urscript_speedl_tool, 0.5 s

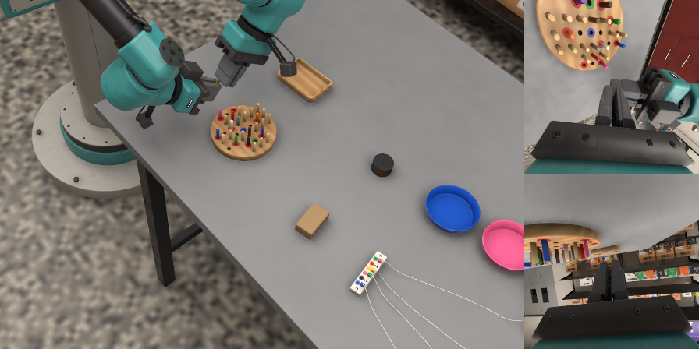R -51 918 836, 67 58 47, -57 0 82, 5. L -19 889 845, -46 83 -32, -69 -56 -47, 5. Camera 990, 4 82 57, 100 -5 0

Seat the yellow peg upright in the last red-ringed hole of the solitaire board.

speedl(in_tool([0.000, 0.000, 0.000, 0.00, 0.00, 0.00]), a=5) # right
rq_move(201) # right
speedl(in_tool([0.000, 0.000, 0.000, 0.00, 0.00, 0.00]), a=5) # left
rq_move(255) # left
